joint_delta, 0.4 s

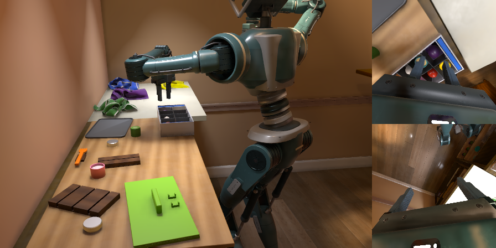R joints -1 121 29 125 -49 92 -136, 296 -293 1160, 0 0 -100, 0 100 0, 110. L joints 81 48 -80 109 -94 95 64, 433 192 964, 0 0 -100, 5 -100 0, 44. Torso joints 400. Base. Camera -722 1138 1332, 69 -65 -32, -69 -72 -2

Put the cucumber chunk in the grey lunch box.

R501504503503504499504500 L499505501504500498499500 B484514529
